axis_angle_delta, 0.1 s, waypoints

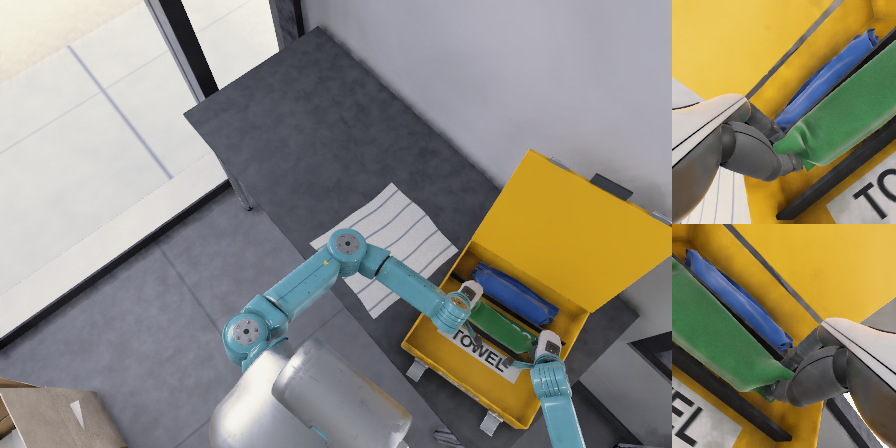R 560 -249 88, 0 0 -100, 99 15 0, 0, tips 16 35 126, 21 49 125, 6 49 126. L 535 -43 87, 0 0 -100, -100 -8 0, 0, tips 17 -38 125, 21 -53 126, 6 -46 125. Base. Camera 125 -30 1339, 25 30 -92, 69 -72 -4

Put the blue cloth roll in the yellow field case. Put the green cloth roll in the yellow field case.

right position: 0.5 0.1 -0.5; rotation: 0.02 -0.07 1.00 0.6; thumb: 0.2 3.5 -1.6; index: -0.3 -2.2 -1.1; middle: -0.1 -1.1 -0.6
left position: 0.5 0.1 -0.6; rotation: -0.78 -0.62 0.07 0.1; thumb: 0.2 -3.2 -1.5; index: -0.2 2.2 -1.1; middle: -0.1 1.0 -0.6
base: 0.0 0.0 0.0
